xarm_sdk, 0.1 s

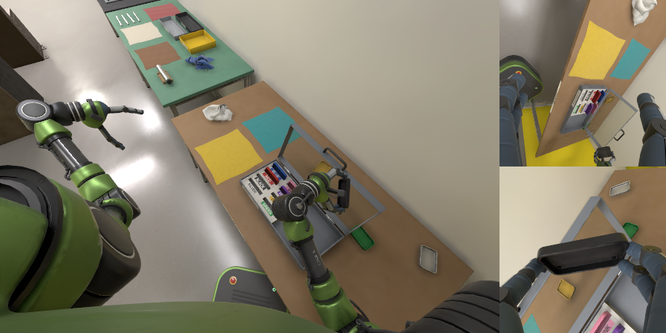R 438 -226 1160, 28 -78 -57, -88 2 -47, 91, tips 0 -55 145, 12 57 146, -12 50 147. L 525 553 1207, 31 -45 -84, 78 -39 49, 126, tips 0 75 145, 12 -74 147, -12 -74 147. Base. Camera 101 15 1774, 52 10 -85, 19 -98 0
right.set_servo_cartesian([437.6, -226.1, 1160.3, -140.5, -42.9, -120.7])
right.set_gripper_position(617)
right.move_thumb(0.0, -55.1, 145.4)
right.move_index(11.5, 56.6, 146.3)
right.move_middle(-11.5, 50.3, 147.2)
left.set_servo_cartesian([525.0, 553.0, 1206.8, 149.5, 13.5, 55.7])
left.set_gripper_position(850)
left.move_thumb(0.0, 75.2, 145.4)
left.move_index(11.5, -74.1, 146.5)
left.move_middle(-11.5, -74.1, 146.5)
base.move(0.0, 0.0, 0.0)

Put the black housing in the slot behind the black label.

right.set_servo_cartesian([456.9, -173.4, 1132.9, -143.0, -45.6, -113.4])
right.set_gripper_position(516)
right.move_thumb(0.0, -46.1, 146.8)
right.move_index(11.5, 45.7, 146.9)
right.move_middle(-11.5, 45.2, 147.3)
left.set_servo_cartesian([524.9, 552.8, 1206.9, 149.5, 13.5, 55.7])
base.move(-0.1, 0.0, 0.0)
